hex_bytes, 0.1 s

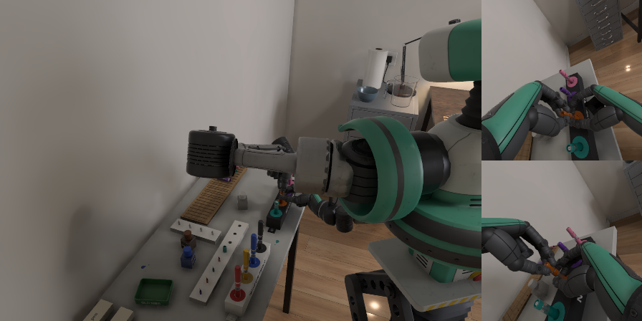R 143 766 987, -95 21 22, 23 -1 97, 7, tips 16 35 124, 24 58 125, 8 57 124, -11 43 56, -22 42 51. L 139 729 986, 0 100 -2, -4 -2 -100, 2, tips 16 -38 123, 24 -55 126, 5 -55 125, -9 -40 60, -21 -40 54. Base. Camera 840, 0 54 84, 100 0 0

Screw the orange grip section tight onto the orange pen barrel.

800800800800800800FFF8008008008008008008008008008008008008008008007FA7FB7FE8077F3992FFF8008008008008008008008008007F47F57EE800800800800800800
